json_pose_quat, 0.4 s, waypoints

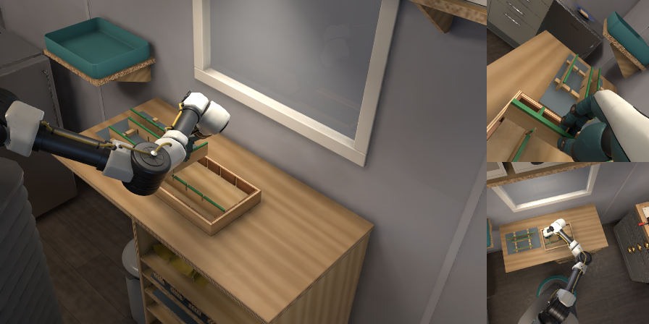R 402 -499 961, 3 6 -100, 62 78 7, 1, tips 15 40 125, 24 56 125, 6 56 125, -10 43 56, -22 42 51. Base. Camera -884 -777 1974, 78 6 -62, 10 -99 3
{"arm": {"position": [0.402, -0.499, 0.961], "rotation": [0.006, 0.327, 0.945, 0.033], "gripper": 0.001, "thumb": [0.015, 0.040, 0.125], "index": [0.024, 0.056, 0.125], "middle": [0.006, 0.056, 0.125], "ring": [-0.010, 0.043, 0.056], "little": [-0.022, 0.042, 0.051]}, "base": [0.000, 0.000, 0.000]}

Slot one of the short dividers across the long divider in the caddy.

{"arm": {"position": [0.402, -0.497, 0.956], "rotation": [0.010, 0.331, 0.943, 0.025], "gripper": 0.000, "thumb": [0.017, 0.056, 0.118], "index": [0.022, 0.047, 0.122], "middle": [0.006, 0.050, 0.122], "ring": [-0.010, 0.043, 0.055], "little": [-0.021, 0.042, 0.051]}}
